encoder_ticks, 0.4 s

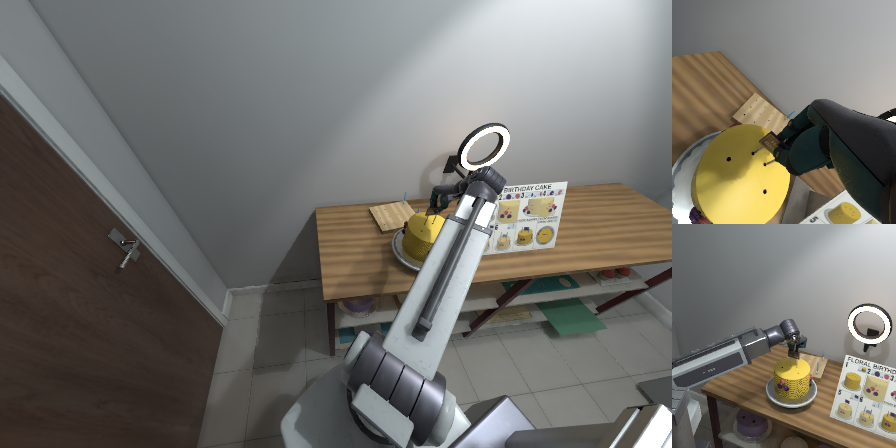R joints 64 104 65 30 -78 -50, 401 -488 1105, 3 -1 -100, 97 -23 3, 1, tips 15 41 121, 23 58 122, 6 55 122, -8 29 64, -17 31 56. Torso joints 673. Base. Camera 24 131 1655, 62 -33 -71, -47 -88 0
2773,3228,65,2384,1161,1482,1,15,41,121,23,58,122,6,55,122,-8,29,64,-17,31,56,673,0,0,2048

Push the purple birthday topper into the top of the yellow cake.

2773,3225,64,2383,1163,1482,0,14,51,117,23,54,121,6,47,118,-8,29,62,-16,31,57,673,0,0,2048
